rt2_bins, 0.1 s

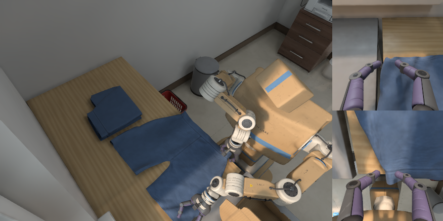R 285 -13 46, 0 0 -100, -2 -100 0, 34, tips 0 -26 147, 0 25 146. L 675 71 48, 75 -6 -66, -3 -100 5, 31, tips 0 25 146, 0 -23 146. Base. Camera 913 162 1157, -41 -44 -80, -77 64 4

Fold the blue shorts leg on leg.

0 128 128 128 128 128 128 185 128 128 128 128 128 128 128 128 128 128 128 128 190 128 130 129 128 124 129 128 128 128
